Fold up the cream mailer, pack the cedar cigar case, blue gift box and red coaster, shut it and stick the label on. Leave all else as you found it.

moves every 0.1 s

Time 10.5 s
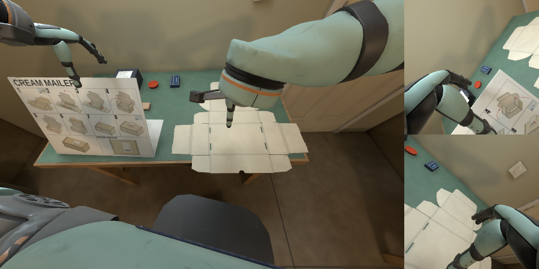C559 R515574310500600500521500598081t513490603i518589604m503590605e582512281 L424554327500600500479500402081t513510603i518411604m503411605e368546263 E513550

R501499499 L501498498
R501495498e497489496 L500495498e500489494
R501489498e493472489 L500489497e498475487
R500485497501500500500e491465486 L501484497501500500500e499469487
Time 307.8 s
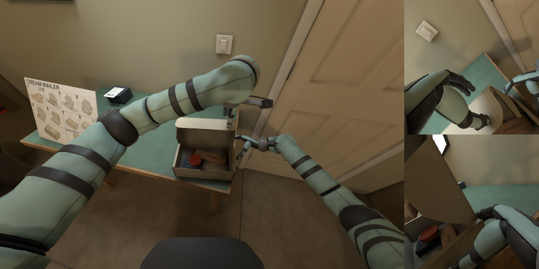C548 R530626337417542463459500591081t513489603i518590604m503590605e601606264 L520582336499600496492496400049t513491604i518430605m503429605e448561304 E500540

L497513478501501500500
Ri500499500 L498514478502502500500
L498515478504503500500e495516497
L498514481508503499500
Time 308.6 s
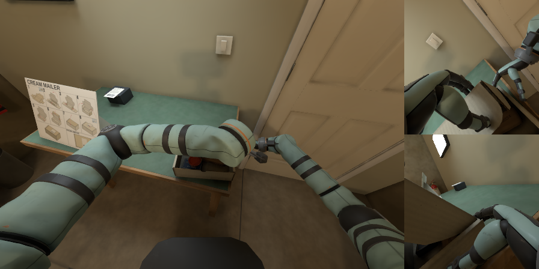C548 R530626338417542463459500591081t513489603i517590604m503590605e601606264 L519594321503598522486522403052t512494604i518429605m503429605e443573303 E500540

Ri501499500 L499513489516503497500
L499513491517504497500t500497500
L498513493517503497500i500502500
Ri500496501 L498511495514503497500m500501500
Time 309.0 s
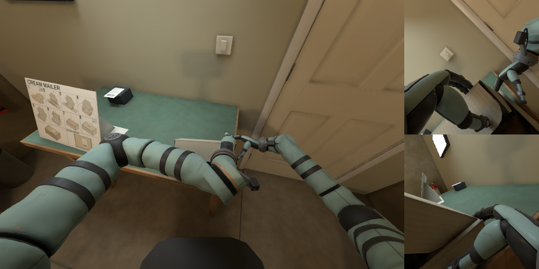C548 R530626338417542463459500591081t513489603i518589603m503590605e601606264 L519600318509589545483546413052t512493604i518429605m503429605e441579301 E500540

Ri500494502 L499509497511503498500
Ri500492503 L499505499
Ri500491503 L499501499502500500500t500497500
Li500502500
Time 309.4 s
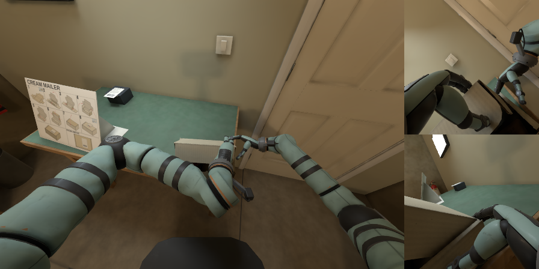C548 R530626338417542463460500591081t513489603i518587605m503590605e601606264 L519603317511584553482555418051t512493604i518429605m503429605e440580300 E500540

Ri500492501 L500499500
Ri500492501 Lt501497500
hold
Ri500490502
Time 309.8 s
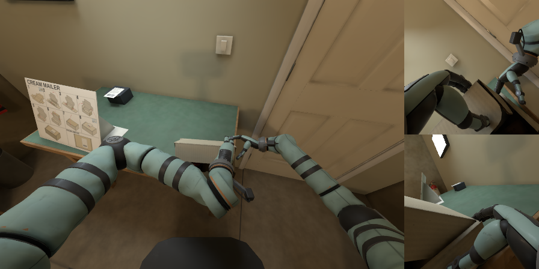C548 R530626338417542463460500592081t513489603i518584605m503590605e601606264 L519603317511584553482555418051t512492604i518429605m503430605e440580300 E500540

Ri500489502
Ri500489502
Ri500490502
hold
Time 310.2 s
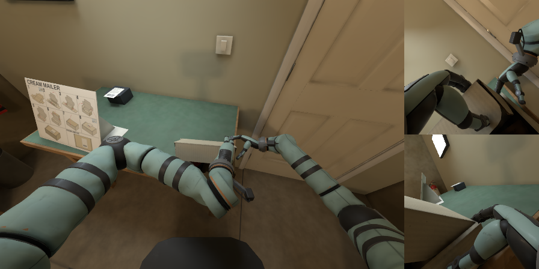C548 R530626338417542464460500592081t513489603i518580606m503590605e601606264 L519603317511584553482555418050t512492604i518430605m503430605e440580300 E500540

hold
Ri500494501
Ri500495500
Ri500496500 Lt502497501
hold
Ri499494501
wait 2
Lt501498500
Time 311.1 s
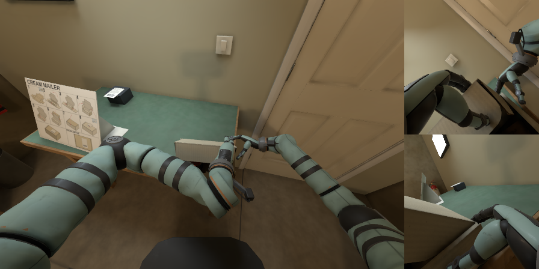C548 R530626338417542464460500592081t513489603i517579606m503590605e601606264 L519603317511584553482555418049t513491605i518430605m503430605e440580300 E500540

Ri500494501 Lt501498499
Ri500495501
hold
L499499500t501498500
Ri501496500
Ri501497500 Lt501499500
hold
Ri500495501 Li501501500
hold
Ri500494501
Li500501500
Ri500495501
Li499501500
hold
Ri500496500
Lt501499501
hold
Ri499497500
Ri499497501
Ri499496501
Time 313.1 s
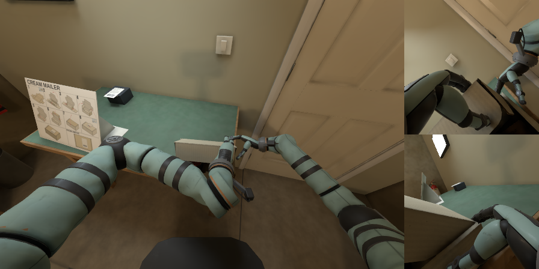C548 R530626338417542463460500591081t513489603i517580606m503590605e601606264 L519603317511584553482555418050t513492605i518430605m503430605e440580300 E500540

Ri500495501
Li500501500
Lt500498500i500500501
Ri500495501 Lt500498499i500499500
Li500500499
Li500502500m500501500
Lt500495500i500505500m500503499
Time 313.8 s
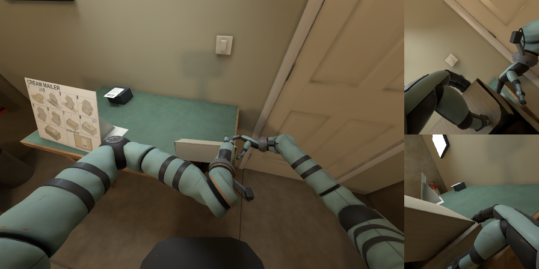C548 R530626338417542463460500591081t513489603i517580606m503590605e601606264 L519603317511584553482555418050t513492604i518429605m503430605e440580300 E500540

Ri500494501 Lt500497500i500503500m500502499
Ri500495501 Lt500496500i500504500m500503500
Lt500497500i500503500
Lt500498500i500502500m500502500
Ri500497500 Lm500501500
Lt500499500i500501500
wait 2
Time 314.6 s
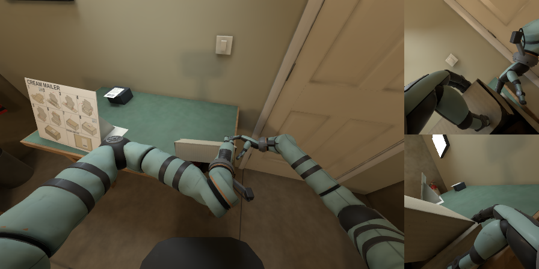C548 R530626338417542463460500591081t513489603i517580606m503590605e601606264 L519603317511584553482555418049t513492604i518431605m503431605e440580300 E500540

hold
Lt500499500
Ri501497501
hold
Ri500496501
hold
hold
Ri500497500
hold
hold
hold
hold
Ri500497501
hold
Ri500496501
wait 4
Ri500497500
hold
hold
Ri500495501
hold
hold
hold
Ri499496501
L499500500
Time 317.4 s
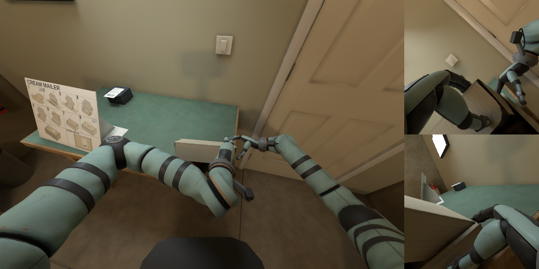C548 R530626338417542463460500591081t513489603i517580606m503590605e601606264 L519603317511584553482555418049t512493604i518431605m503431605e440580300 E500540

L500502503501502499500
Ri500497500 L501505505
Ri500497500 L500509503503502499500i500499500m500498500e499493503
Ri501498500 L499513501505502499500i500501500m500500499
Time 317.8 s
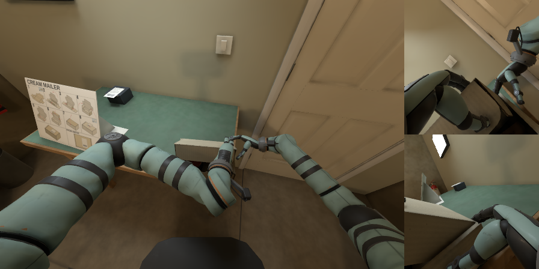C548 R530626338417542463460500591081t513489603i517581606m503590605e601606264 L520606319514582556480557420051t512494604i518431605m503431605e439578301 E500540

L499514499506501498500i500499500m500498500
L499515498507500498500i500499500m500498500
Ri500494501 L499516498508500498500
Ri500492501 L499514499t500495501i500499500e502505498
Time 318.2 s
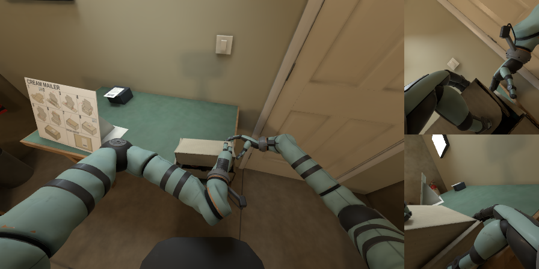C548 R530626338417542464460500592081t513489603i517585605m503590605e601606264 L520612318516576563481565426054t513496604i518430605m503429605e439582300 E500540

Ri500491502 L499509501498500501500t500494501e501498501
Ri501490502 L499505502491500502500t500492501e499493503
Ri501489502 L500503503486499503500t500491501e499490504
Ri501489502 L500502502485500504500t500491500
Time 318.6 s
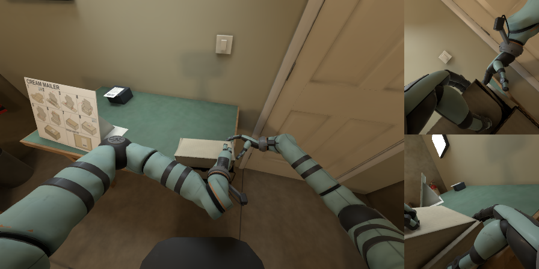C548 R530626338417542464460500592081t513489603i517584605m503590605e601606264 L520615318513586550480552417055t513496605i518428605m503429605e439580300 E500540

L500502500487500504500t500490500
Ri500489502 L500502499490500503500
L500501500494500501500t500491500i500502500
L499500500m500502500
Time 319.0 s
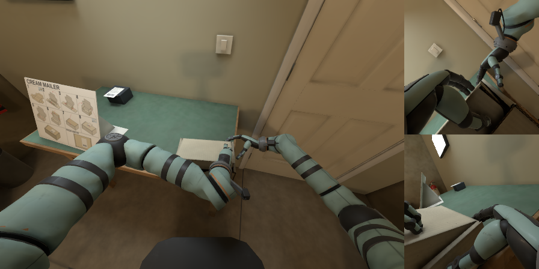C548 R531626338417542464460500592081t513489603i517583605m503590605e601606264 L520616317510591540478541411053t513493605i517428605m503428605e439578301 E500540

Li500502500
Ri501490502 Lt500491499
Li500503500m500503500
hold
Lm500504501
Li501503501
hold
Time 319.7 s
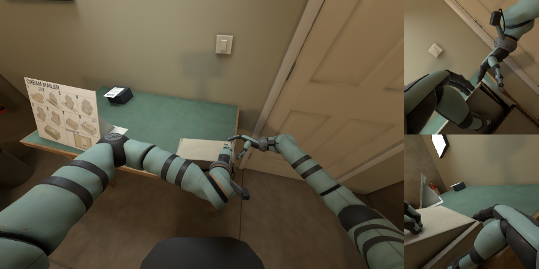C548 R531626338417542464460500592081t513489603i518583606m503590605e601606264 L520616317510591540478541411052t513492604i518429605m503428606e439578301 E500540

Lm500504500
Lt500491499i500503500
Lm500504500
Li500503500
Lt499491500m500505500
hold
Lt499490500
hold
hold
L499500500m501505499
hold
hold
Ri500491501 Lt499489499i500503499
Lm500505499
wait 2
Ri500491502
Lt499488499i501502501
hold
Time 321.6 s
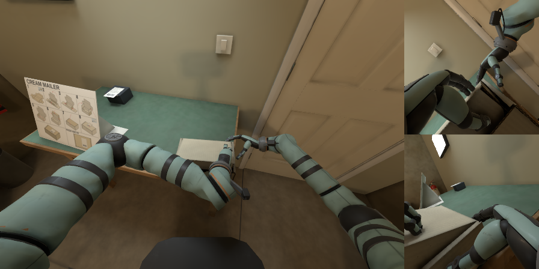C548 R530626338417542464460500592081t513489603i517583606m503590605e601606264 L520616317510591539478541411051t513493605i518430605m504429605e439578301 E500540

hold
hold
Li500503500
Lt499488499
hold
Lm500506500
Ri501491501 Lt499487498
hold
Li500502500
Ri501490502 Lt499487499
Ri501491502
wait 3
Li500503500
hold
Lt499486499
Ri500491501
hold
hold
Ri500490502
Lm500507499
hold
Ri500491501
Lt500486499
hold
hold
Ri501491502
hold
hold
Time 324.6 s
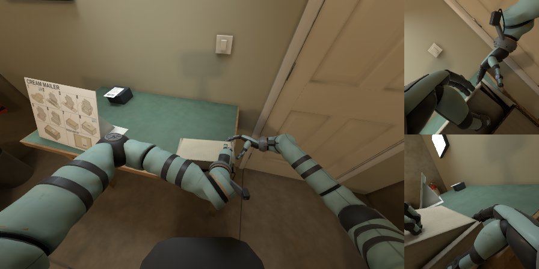C548 R531626338417542464460500592081t513489603i518583606m503590605e601606264 L520616317510591539478541411051t513492604i518429605m504429605e439578301 E500540

Lt500485499
Li500502500
hold
Lm501507499
hold
Lt500485499
hold
L499501499497500501500t499489501i500498501m500503500
L499501497492500503500t499490501i500497501
L499503494487500504500t499491500i500497500m500502500e501493502
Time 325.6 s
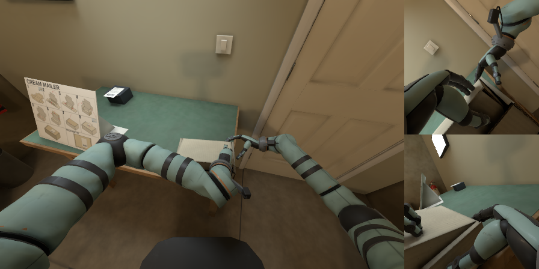C548 R530626338417542464460500592081t513489603i518582606m503590605e601606264 L520616316508594532477533409051t513490606i518427606m503427605e439578301 E500540

L499505492484500504500t499493499e501492502
L499506492485500504500t500500499i500497500
L499508494489501503500i500501500
L499509495493501502500t500497500i500504500
